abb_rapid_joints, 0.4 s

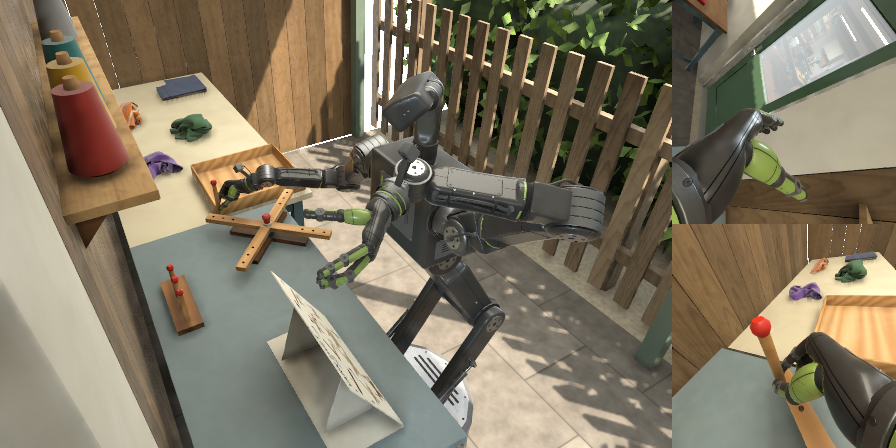R joints -14 44 29 100 17 -54 94, 439 -619 129, 71 5 -70, 9 -100 1, 4, tips 15 32 124, 16 58 125, 7 45 63, -10 42 56, -22 42 51. L joints 5 129 30 118 -112 63 1, 486 333 649, 96 -26 -2, -24 -91 32, 96, tips 15 12 123, 21 -106 124, 4 -106 125, -13 -107 122, -28 -104 102. Torso joints 457. Base. Camera 735 892 1151, -36 -71 -60, -88 47 -2
T_ROB_R: MoveAbsJ [-14.1,43.7,29.0,100.1,17.0,-53.9,93.7], vmax, fine, tool0;
T_ROB_R: g_MoveTo 4.5;
T_ROB_R: Set_thumb [15.3,32.2,124.0];
T_ROB_R: Set_index [15.8,58.4,125.0];
T_ROB_R: Set_middle [6.7,44.9,62.6];
T_ROB_R: Set_ring [-10.0,42.0,56.1];
T_ROB_R: Set_little [-21.8,41.6,50.5];
T_ROB_L: MoveAbsJ [4.5,128.7,29.7,117.7,-112.5,62.8,0.8], vmax, fine, tool0;
T_ROB_L: g_MoveTo 96.0;
T_ROB_L: Set_thumb [15.0,12.0,123.1];
T_ROB_L: Set_index [21.1,-105.7,124.2];
T_ROB_L: Set_middle [4.0,-106.2,125.3];
T_ROB_L: Set_ring [-12.6,-106.9,121.5];
T_ROB_L: Set_little [-28.2,-104.4,102.2];
Set_torso [457.0];
Set_base [0.0,0.0,0.0];

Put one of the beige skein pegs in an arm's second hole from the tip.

T_ROB_R: MoveAbsJ [-15.9,42.1,30.4,98.4,16.5,-51.0,92.8], vmax, fine, tool0;
T_ROB_R: g_MoveTo 0.0;
T_ROB_R: Set_thumb [16.2,45.1,120.1];
T_ROB_R: Set_index [17.7,46.3,121.2];
T_ROB_R: Set_ring [-10.5,41.5,56.9];
T_ROB_R: Set_little [-21.4,41.7,50.4];
T_ROB_L: MoveAbsJ [4.5,128.8,29.7,117.7,-112.4,62.9,0.8], vmax, fine, tool0;
